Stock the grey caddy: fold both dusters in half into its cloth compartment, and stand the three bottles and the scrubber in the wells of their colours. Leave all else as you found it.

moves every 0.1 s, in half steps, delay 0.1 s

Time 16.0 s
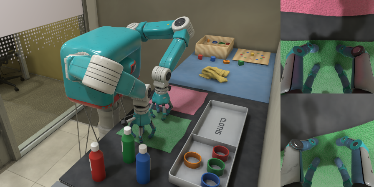C529 R498665456500600500510500600052t500467623i532500622m500532622r468500623e473569403 L522665496501600499597500525052t500533623i533500623m500467623r467500623e552574551

Rt500501500
Lr501500500
hold
Ri501500501m500501501
Rt500505500i496500500m500496500r504500500 L500508500t500495500i496500500m500505500r504500500
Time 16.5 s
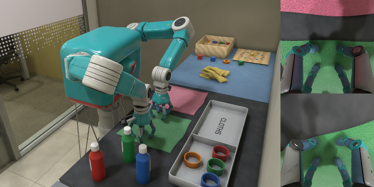C529 R498665456500600500510500600052t500467623i532500623m500532623r468500623e473569403 L522665496500600500597500525052t500533623i533500623m500467623r467500623e552574551

R498508500r505500500
R498510500t500505500i496500500m500495500 L498510500
Rt500505500i495500500r505500500 Lt500500499i495500500m500502500r504500500
R498512500t500506500m500498500 L500512500m500501500r504500500
Ri499500500m500499500r506500500 Lr504500500
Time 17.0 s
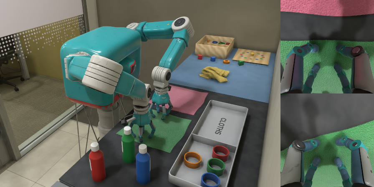C529 R498665456500600500510500600048t500471624i532500623m500532623r469500624e473569403 L522665496501600499597500524052t500533623i532500623m500468623r470500623e552574551

Rt500505498i496500499m500495499r505500498 L500514500i499500500r505500500
Rt500509497i490500498m500489498r511500497 Lt500501500
Rt500511496i486500496m500486496r515500495 Lt500499500i497500499m500503499r503500499
Lt500495499i491500498m500508498r508500498
Rt500505498i488500497m500487497 Lt500492498i487500497m500513497r513500496
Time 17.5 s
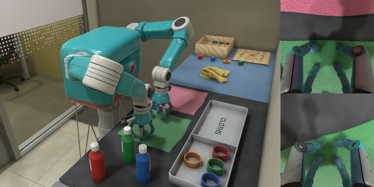C529 R498665456500600500510500600036t500479621i526500621m500529622r479500620e473570403 L522665496500600499597500524052t500533623i532500623m500468623r470500623e552574551

Rt500503499r504500499 Lm500513497
Rm500488497 Lt500494499i487500497
Rt500502500i498500500m500488497 Lt500495499i488500497m500511497r506500498
Rt500502500i498500500r501500500 L502510500500500500500i488500497r504500499
Rt500502500m500487497r501500500 Lt500496499i490500498m500505499r503500500
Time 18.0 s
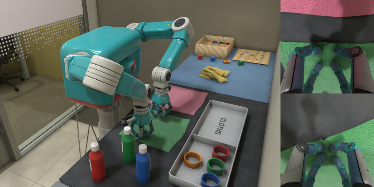C529 R498665457500600501510499600031t500483620i517500619m500527621r485500619e473570403 L522665496501600500597499524033t500526621i524500621m500479620r483500619e552574550

Rt500503499r502500500 L498506498t500496500m500504500
R499506494i498500499 Lt500496500r502500500
Ri498500500m500488498r502500500 Lt500495500i497500500m500503500r502500500
Rt500502500m500490498 Lm500503499r503500499
Rt500502500i498500500 Lt500494499i497500500m500503499
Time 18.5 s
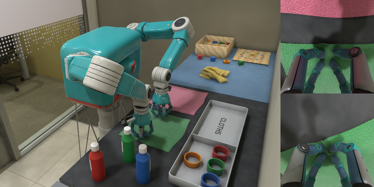C529 R498666456500600500510500600023t500485620i515500619m500521621r486500619e473570403 L522665496501600500597499525028t500524621i516500619m500483620r486500619e552574550

Rt500503500m500492498r502500500 L496506499m500503499r503500500
R497504497i498500499 Lt500494499i498500500
Rt500503500i498500500m500494499r502500500 Lm500502500
Ri497500500r502500500 Lt500494499i498500500m500502500r502500500
Rt500503499m500495498r502500499 Lt500493499
Rt500504499i497500499m500494498r502500499 L493506497r502500499
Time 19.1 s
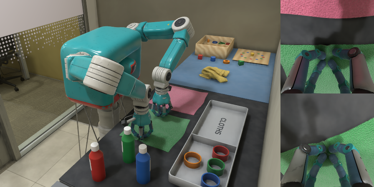C529 R498666456500600500510500600015t500487621i513500620m500515620r490500619e473570403 L523665496501600500597499525021t500522622i512500619m500488619r490500619e552574551

R498504498t500510495i488500493m500485492r511500494 L493506497t500486495i489500494m500511494r511500494
R498502498t500518489i477500484m500474483r521500485 L493504497t500477488i478500485m500522485r522500484
R498494500t500522485i474500479m500472478r524500481 L493496497t500475485i475500481m500525481r524500481
R498480502i474500480m500474480r521500483 L498480500t500481488i478500483m500523482r521500483
R498458502 L500458502i479500484
R498434502t500519486m500476482r520500484 L500434500m500523483
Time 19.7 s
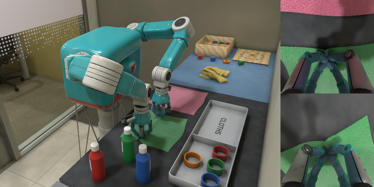C529 R498664456500600500510500600002t500492619i510500618m500508617r496500615e472569403 L522664496500600500597500524004t500511618i505500616m500493616r497500615e552573551

R498416500e460446503 L500416500t500483488i478500483m500524482r521500483
R498408502e456442504 L498408498t500482488
R503410503i473500480r521500483e460452505 L502412502r522500482
R511416504500500500500m500475481e467460507 L509416504i477500482m500525481
R529432510500500498500t500519486 L526434508500500498500t500481487i477500481m500525480r523500481
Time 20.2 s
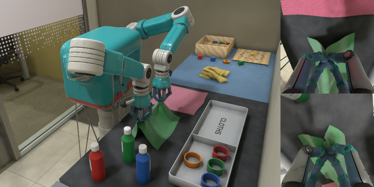C529 R498642456500600500510500600002t500492619i510500618m500508617r497500616e462556403 L522642496500600500597500525004t500511619i505500617m500493617r497500616e551561557

R553454517i472500478m500475480 L553454515
R575472522497498497500t500519485r521500482 L573474523498498498500i476500481r523500480
R590484525497498495500 L586488528497496497500i476500480m500526479
R594490528497498495500 L591492531i475500479r524500479
R594492528499496494500 L592492528497498495500
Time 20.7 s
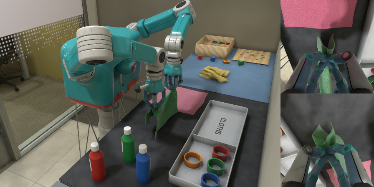C529 R515630461503600498509502600001t500493620i510500619m500507618r497500616e470550410 L538631501502600498597498526000t500507618i505500618m500493618r497500617e556557569

R594492528499496494500e564502547 L592492528497498495500
R596490528497498495500 L592492528497496495500m500527478
R591496523496498493500 L587500523497498495500t500484488
R568508511 L565510514497498495500t500505505i505500506m500496505r495500506
R529506502499500496500 L528506504m500497505
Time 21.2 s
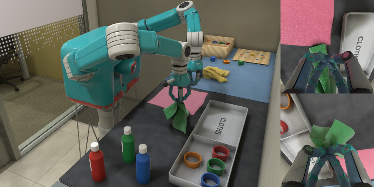C529 R542629468507600496506504600001t500493620i510500619m500507618r497500616e487552423 L564629508506600495596495528000t500507618i505500618m500493618r497500617e561560581

L502500500t500502503i502500504m500499503r497500504
Lt500497501i497500501m500504500r502500501
R498500500500500498500 Lt500496500i495500500m500505500r504500500
Lt500496500i495500500m500505500r504500500
Lt500495500m500506500
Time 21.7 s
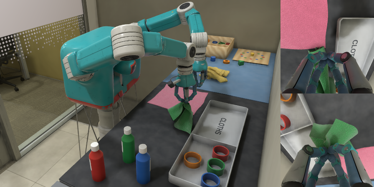C529 R546630468509599495506504600001t500493620i510500619m500507618r497500616e490554424 L568630508508600495596494529005t500510623i507500624m500491624r493500624e561561582

Lt500494500i496500499m500506499
Lt500494497i491500496m500509495r508500496
Lt500494496i490500495m500511494r509500495
Lt500494496
Lr509500496
